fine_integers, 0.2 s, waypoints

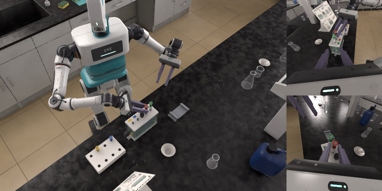R 528 62 189, 23 79 -57, 96 -28 0, 30. L 435 227 243, 49 -66 -57, -81 -59 0, 46. Base. Camera 1233 -341 1357, -54 30 -79, 47 88 1
52843,6155,18876,-19010,-14248,-9970,3038,43545,22716,24316,22017,-11167,11491,4553,0,0,0

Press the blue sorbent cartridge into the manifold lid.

52796,5997,19113,-19004,-14248,-9981,3038,43538,22723,24294,22016,-11168,11491,4553,-1,-2,3
